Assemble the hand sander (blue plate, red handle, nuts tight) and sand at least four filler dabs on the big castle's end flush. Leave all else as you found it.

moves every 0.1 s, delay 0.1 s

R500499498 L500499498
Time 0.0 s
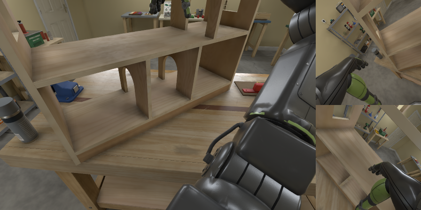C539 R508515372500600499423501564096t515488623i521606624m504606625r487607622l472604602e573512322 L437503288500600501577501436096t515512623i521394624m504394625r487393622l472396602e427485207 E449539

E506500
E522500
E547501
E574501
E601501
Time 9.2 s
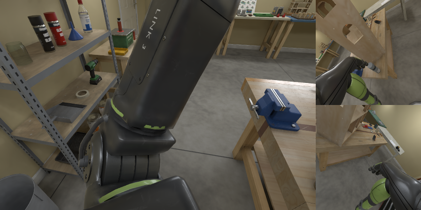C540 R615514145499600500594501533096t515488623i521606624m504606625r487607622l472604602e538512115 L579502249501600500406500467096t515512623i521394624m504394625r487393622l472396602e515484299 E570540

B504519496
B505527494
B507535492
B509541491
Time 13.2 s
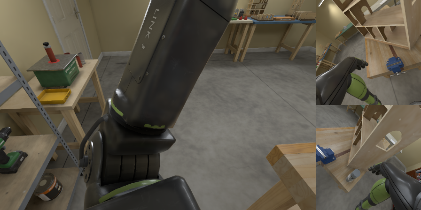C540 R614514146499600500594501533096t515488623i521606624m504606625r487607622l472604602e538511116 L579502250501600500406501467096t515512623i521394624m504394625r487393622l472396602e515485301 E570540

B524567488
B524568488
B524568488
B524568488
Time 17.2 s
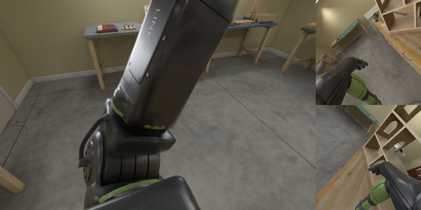C540 R614514145499600500594501533096t515488623i521606624m504606625r487607622l472604602e538512115 L579502249501600500406500467096t515512623i521394624m504394625r487393622l472396602e515484300 E570540

B551538492
B548536493
B545535493
B541532493
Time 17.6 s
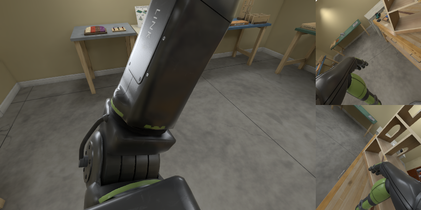C540 R614514145499600500594501533096t515488623i521606624m504606625r487607622l472604602e538512115 L579502249501600500406500467096t515512623i521394624m504394625r487393622l472396602e515484299 E570540

B536527494
B532524495
B527521496
B521517497
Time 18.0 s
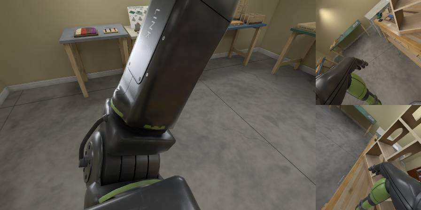C540 R614514145499600500594501533096t515488623i521606624m504606625r487607622l472604602e538512114 L579502249501600500406500467096t515512623i521394624m504394625r487393622l472396602e515484299 E570540

B516512498
B511508498
B505504499
hold
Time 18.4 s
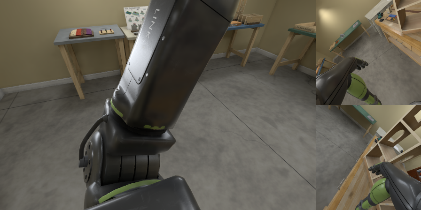C540 R614514145499600500594501533096t515488623i521606624m504606625r487607622l472604602e538512114 L579502249501600500406500467096t515512623i521394624m504394625r487393622l472396602e515484299 E570540

hold
hold
hold
hold
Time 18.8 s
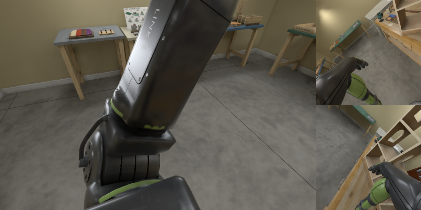C540 R614514145499600501594501533096t515488623i521606624m504606625r487607622l472604602e538512116 L579502249501600500406501467096t515512623i521394624m504394625r487393622l472396602e516484300 E570540

hold
hold
hold
hold
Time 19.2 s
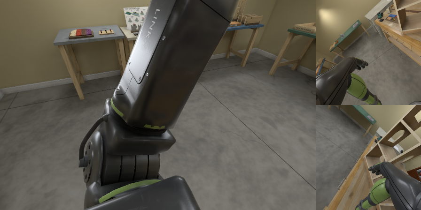C540 R614514145499600500594501533096t515488623i521606624m504606625r487607622l472604602e538512115 L579502250501600500406500467096t515512623i521394624m504394625r487393622l472396602e515484300 E570540

E492498
E472496
E445492
E415488
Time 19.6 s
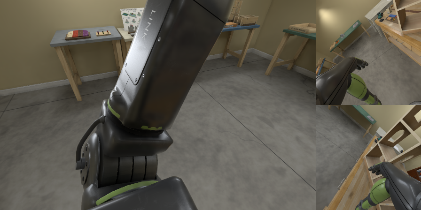C540 R617514150499600500593501536096t515488623i521606624m504606625r487607622l472604602e542512117 L578502252501600500407501464096t515512623i521394624m504394625r487393622l472396602e513485301 E568540

E386484
E363480
E347478
E338477
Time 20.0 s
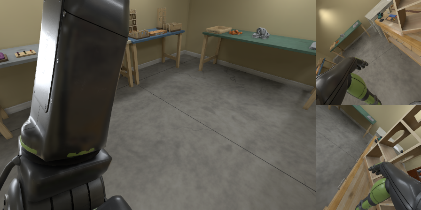C536 R639516208499600500569501572096t515488623i521606624m504606625r487607622l472604602e585513146 L561504284501600500431501428096t515512623i521394624m504394625r487393622l472396602e481486300 E543536

E337477
E342477
E356479
E376482
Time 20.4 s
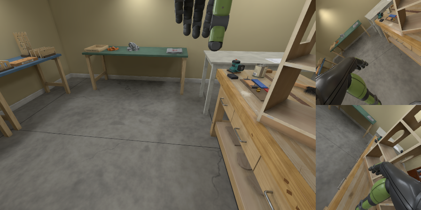C531 R619518304499600499506501600096t515488623i521606624m504606625r487607622l472604602e618515222 L509506311500600501494501400096t515512623i521394624m504394625r487393622l472396602e438488271 E502530

E402486
E433491
hold
hold
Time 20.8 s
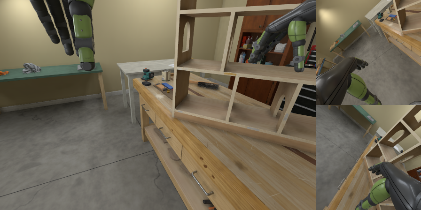C527 R570519351500600499459501591096t515488623i521606624m504606625r487607622l472604602e607517277 L469507307500600501541501409096t515512623i521394624m504394625r487393622l472396602e424490239 E475526

hold
hold
hold
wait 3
R501500499500501500500
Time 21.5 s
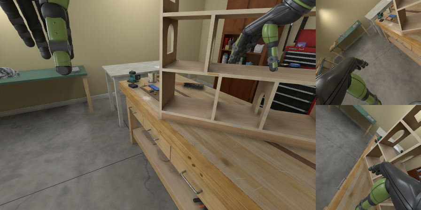C526 R563520354500600499454501589096t515488623i521606624m504606625r487607622l472604602e604517283 L465508305500600501546501411096t515512623i521394624m504394625r487393622l472396602e424490235 E472526

R505504500500502501500
R510508501499503503500
R514512502498505504500e509512498
R517517503497506505500e511515497
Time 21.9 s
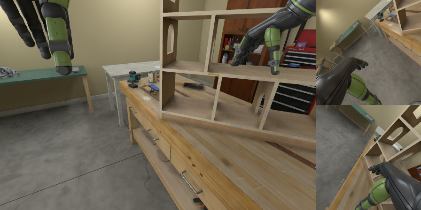C526 R566522355497600498458501591096t515488623i521606624m504606625r487607622l472604602e606520283 L465508305500600501546501411096t515512623i521394624m504394625r487393622l472396602e424490235 E472526

R518522504497506505500e512520498
R517527505497507506500e513525500
R514532506496507507500e513529502
R509536507495506508500e511531506
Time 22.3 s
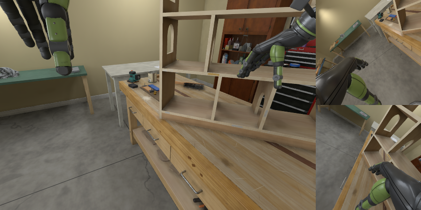C526 R574533357487599494467502594096t515488623i521606624m504606625r487607622l472604602e610528282 L465508305500600501546500411096t515512623i521394624m504394625r487393622l472396602e424490235 E472526

R503540509494505508500e509534508
R495542510494503507500
R485543511494502507500
R474542512494500507500e498536519
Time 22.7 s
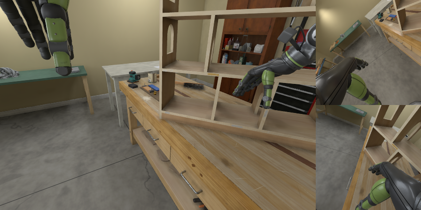C526 R573552362475596486472506596096t515488623i521606624m504606625r487607622l472604602e614543285 L465508305500600501546501411096t515512623i521394624m504394625r487393622l472396602e423490235 E472526

R464539511495498506500e494534524
R455534510496496504500e488531527
R447529508497495502500e484526530
R443523505498494500500e481518530 Le500497501
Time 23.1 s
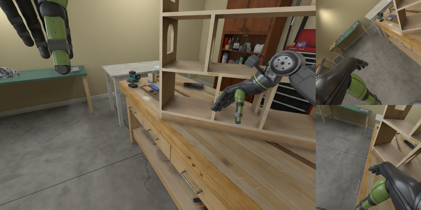C526 R556568367468592478468511594096t515488623i521606624m504606625r487607622l472604602e612557295 L465508305500600501546501411096t515512623i521394624m504394625r487393622l472396602e424490235 E472526

R442517503500493499500e479511529
R443510500502493497500e477506529
R446507497503494495500e477499527
R452503496505495493500e478495523
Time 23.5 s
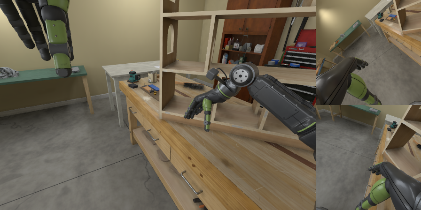C526 R532575368474593476459512590096t515488623i521606624m504606625r487607622l472604602e602564308 L465508305500600500546500411096t515512623i521394624m504394625r487393622l472396602e424490234 E472526

R457500496507496492500e478492521
R462498496508497492500e479488517 Le500498501
R467497496508498493500e481487514
R472496496508498493500e482486512
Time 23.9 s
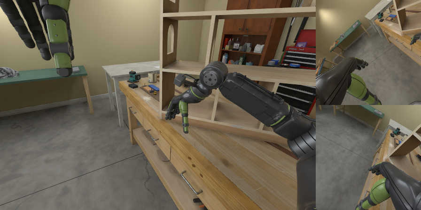C526 R515576368487598484456509589096t515488623i521606624m504606625r487607622l472604602e593560318 L465508305500600501546501411096t515512623i521394624m504394625r487393622l472396602e424490235 E472526

R478494496508498493500e486487509
R483494496508499494500e488489507
R486494496507499496500e490489505
R489496497505499497500e493490503
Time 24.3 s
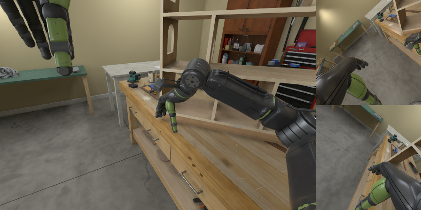C526 R506574368497600495455503589096t515488623i521606624m504606625r487607622l472604602e586554322 L465508305500600501546500411096t515512623i521394624m504394625r487393622l472396602e424490235 E472526

R492496498503500498500e493493503
R496497499502500499500e497496501
hold
R500498498
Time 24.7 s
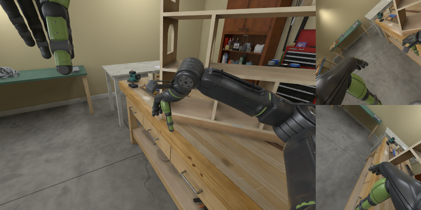C526 R504573368500600500454500589096t515488623i521606624m504606625r487607622l472604602e584551323 L465507305500600501546500411096t515512623i521394624m504394625r487393622l472396602e424490235 E472526

hold
hold
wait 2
R499498498
R499498497 L499499498
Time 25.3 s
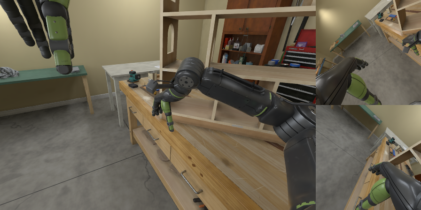C526 R504573368499600500454500589096t515488623i521606624m504606625r487607622l472604602e584550323 L465507305500600501546501411096t515512623i521394624m504394625r487393622l472396602e424490235 E472526

hold
hold
hold
B501500500
B505501500
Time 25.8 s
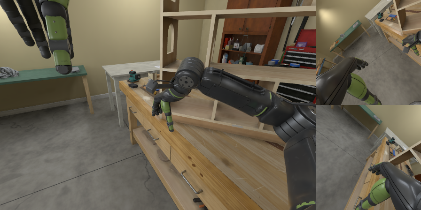C526 R503573367499600500454500589096t515488623i521606624m504606625r487607622l472604602e584550323 L465507305500600501546500411096t515512623i521394624m504394625r487393622l472396602e424490235 E472526

B510503500
B515504500
R496500501500500499500 B520505500
B525506500
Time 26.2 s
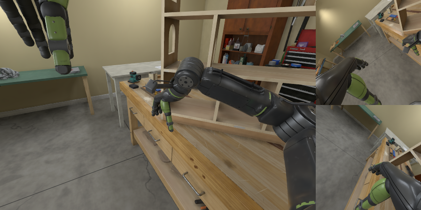C526 R503572368499600500454500589096t515488623i521606624m504606625r487607622l472604602e584550323 L465507305500600501546501411096t515512623i521394624m504394625r487393622l472396602e424490235 E472526

B529508500
B533509500
B537509500
B541510500
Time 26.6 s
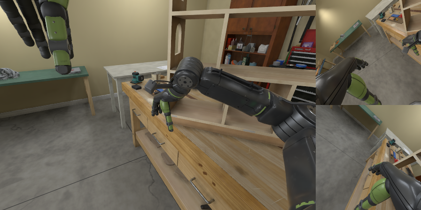C526 R503572368500600500454500589096t515488623i521606624m504606625r487607622l472604602e584550322 L465507305500600501546501411096t515512623i521394624m504394625r487393622l472396602e425490234 E472526

R500499499 B545512500
B549513500
B552513500
B555514500
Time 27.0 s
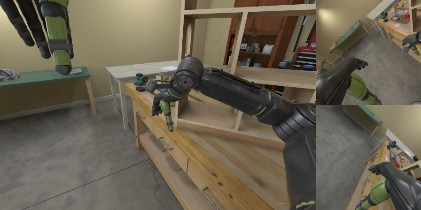C526 R503572368500600500454500589096t515488623i521606624m504606625r487607622l472604602e585550322 L465507305500600501546501411096t515512623i521394624m504394625r487393622l472396602e426490233 E472526

B556514500
B558515500
B559515500
B561516500
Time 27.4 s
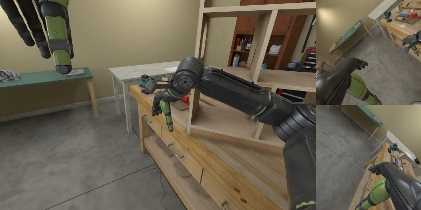C526 R503573368500600500454500589096t515488623i521606624m504606625r487607622l472604602e585550321 L465507305500600501546500411096t515512623i521394624m504394625r487393622l472396602e426490232 E472526

B562516500
B562516500
B562516500
B562516500
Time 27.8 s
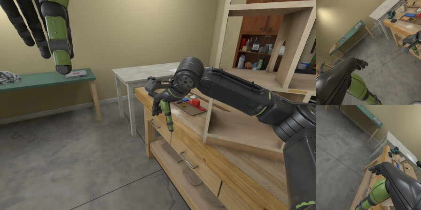C526 R503573368500600500454500589096t515488623i521606624m504606625r487607622l472604602e586550321 L465507305500600501546500411096t515512623i521394624m504394625r487393622l472396602e427490232 E472526

B562516500
B560515500
B558515500
B557514500
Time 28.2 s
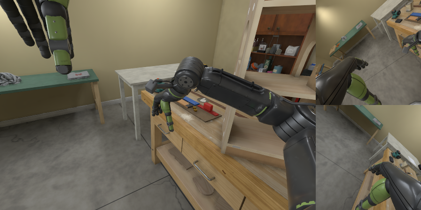C526 R503573367500600500454500589096t515488623i521606624m504606625r487607622l472604602e586550321 L465507305500600501546500411096t515512623i521394624m504394625r487393622l472396602e427490232 E472526

B554514500
B552513500
B548512500
B545511500
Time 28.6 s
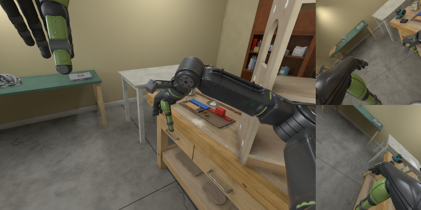C526 R504573367500600500454500589096t515488623i521606624m504606625r487607622l472604602e586550321 L465507305500600501546500411096t515512623i521394624m504394625r487393622l472396602e427490232 E472526

B542511500
B538510500
B533509500
B529508500
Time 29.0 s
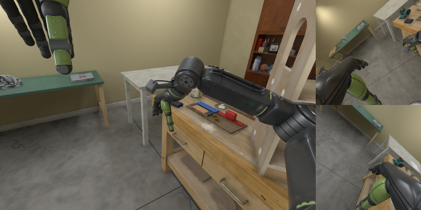C526 R504573367500600500454500589096t515488623i521606624m504606625r487607622l472604602e585550321 L465507305500600500546500411096t515512623i521394624m504394625r487393622l472396602e426490233 E472526

B525506500
B520505500
B515504500
B510503500
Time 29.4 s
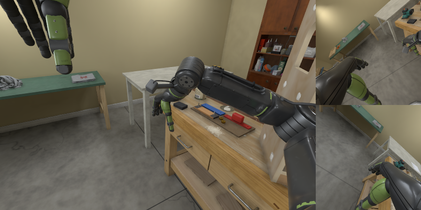C526 R504573367500600500454500589096t515488623i521606624m504606625r487607622l472604602e585550322 L466507305500600500546500411096t515512623i521394624m504394625r487393622l472396602e426490233 E472526

B505501500
B503501499
B506501497
B513502493
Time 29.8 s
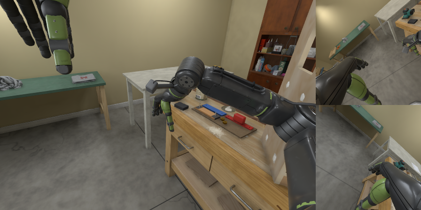C526 R504572367500600500454500589096t515488623i521606624m504606625r487607622l472604602e584550323 L466507305500600501546501411096t515512623i521394624m504394625r487393622l472396602e425490234 E472526

B520504489
B527505485
B533506482
B539507479
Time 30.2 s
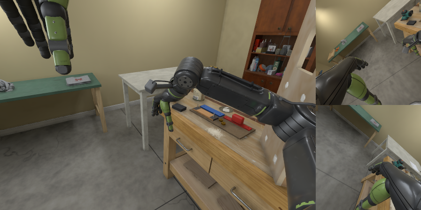C526 R503572368500600500454500589096t515488623i521606624m504606625r487607622l472604602e583550323 L465507305500600501546501411096t515512623i521394624m504394625r487393622l472396602e425490234 E472526

B544508475
B548508473
B551509471
B555510469
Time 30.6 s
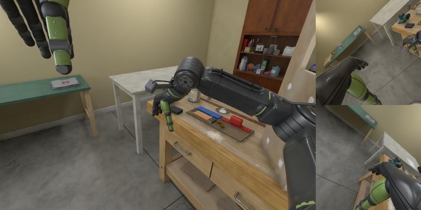C526 R503572368500600500454500589096t515488623i521606624m504606625r487607622l472604602e584550323 L465507305500600501546501411096t515512623i521394624m504394625r487393622l472396602e426490232 E472526

B558510468
B559510467
B559510467
B559510467
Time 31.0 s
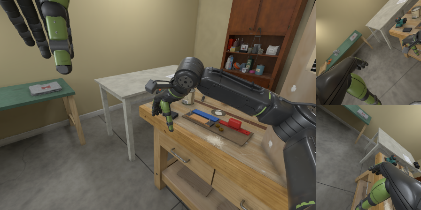C526 R503573368500600500454500589096t515488623i521606624m504606625r487607622l472604602e585550322 L465508305500600501546500411096t515512623i521394624m504394625r487393622l472396602e427490231 E472526

B559510467
B558509467
B555509469
B552509471
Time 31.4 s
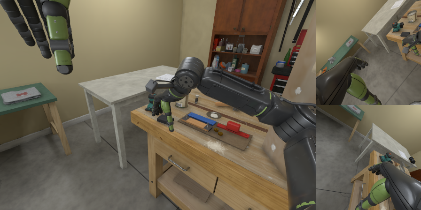C526 R504573368500600500454500589096t515488623i521606624m504606625r487607622l472604602e585550322 L465507305500600501546500411096t515512623i521394624m504394625r487393622l472396602e427490231 E472526

B547508474
B543508476
B538507479
B532506482
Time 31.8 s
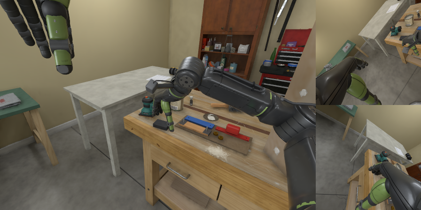C526 R504573367500600500454500589096t515488623i521606624m504606625r487607622l472604602e585550322 L466507305500600500546500411096t515512623i521394624m504394625r487393622l472396602e426490232 E472526

B526505485
B520504488
B513502493
B506501497
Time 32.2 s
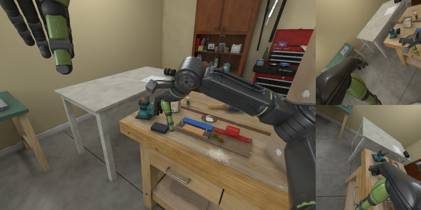C526 R504573367500600500454500589096t515488623i521606624m504606625r487607622l472604602e585550322 L466507305500600500546500411096t515512623i521394624m504394625r487393622l472396602e426490233 E472526

B503501496
B507502490
B513504482
B520506473
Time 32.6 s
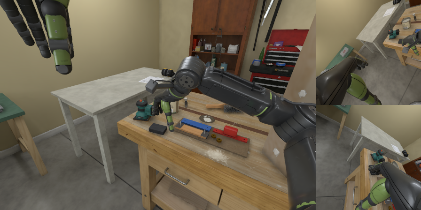C526 R503572368500600500454500589096t515488623i521606624m504606625r487607622l472604602e583550324 L465507305500600501545501411096t515512623i521394624m504394625r487393622l472396602e424490235 E472526

B527508464
B534509455
B539511448
B542512442
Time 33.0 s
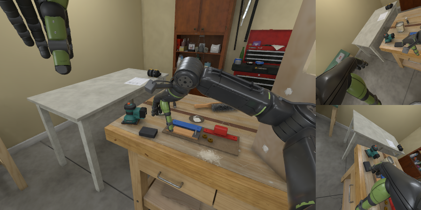C526 R503572368500600500454500589096t515488623i521606624m504606625r487607622l472604602e583550324 L465507305500600501546501411096t515512623i521394624m504394625r487393622l472396602e425490232 E472526

B547512436
B550512432
B555514426
B557515422
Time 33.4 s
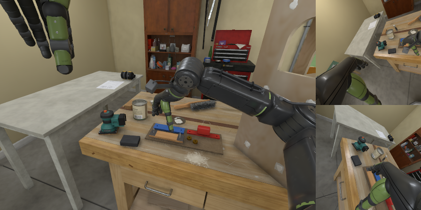C526 R503572368500600500454500589096t515488623i521606624m504606625r487607622l472604602e583550324 L465507305500600501546501411096t515512623i521394624m504394625r487393622l472396602e426490231 E472526

B558514421
B560514419
B560515419
B560515419
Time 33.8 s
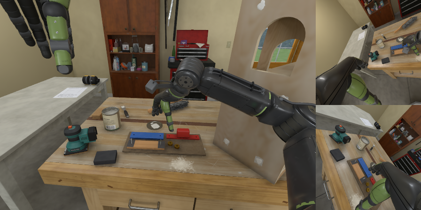C526 R504573368500600500454500589096t515488623i521606624m504606625r487607622l472604602e583550324 L465507305500600501546500411096t515512623i521394624m504394625r487393622l472396602e427490231 E472526

B559515420
B557514423
B555514425
B551513431
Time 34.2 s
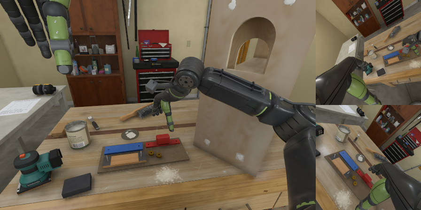C526 R504572368500600500454500589096t515488623i521606624m504606625r487607622l472604602e583550324 L465507305500600501546500411096t515512623i521394624m504394625r487393622l472396602e427490231 E472526

B547512437
B543511442
B538510448
B532509456
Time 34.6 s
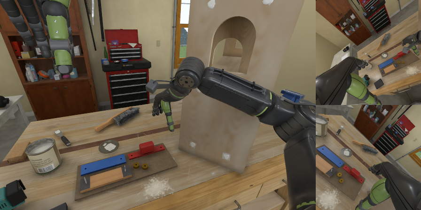C526 R504573367500600500454500589096t515488623i521606624m504606625r487607622l472604602e584550323 L466507305500600500546500411096t515512623i521394624m504394625r487393622l472396602e426490231 E472526

B527508463
B521506472
B514504480
B507503489
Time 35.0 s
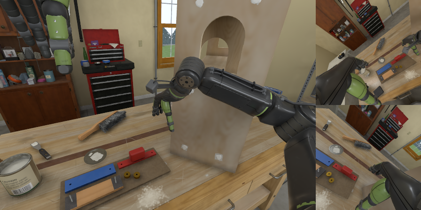C526 R504573367500600500454500589096t515488623i521606624m504606625r487607622l472604602e584550322 L466507305500600500546500411096t515512623i521394624m504394625r487393622l472396602e426490233 E472526

hold
hold
hold
hold
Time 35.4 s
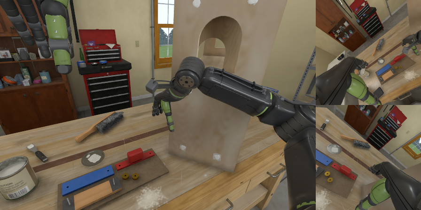C526 R504572367500600500454500589096t515488623i521606624m504606625r487607622l472604602e584550323 L466507305500600501546501411096t515512623i521394624m504394625r487393622l472396602e424490235 E472526

hold
hold
hold
hold
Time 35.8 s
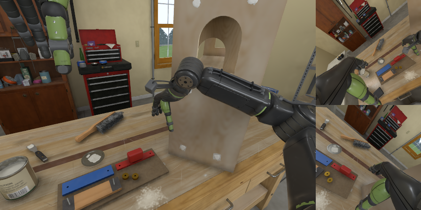C526 R503573368500600500454500589096t515488623i521606624m504606625r487607622l472604602e583550323 L465508305500600500546500411096t515512623i521394624m504394625r487393622l472396602e424490235 E472526

hold
hold
E506504
E526516
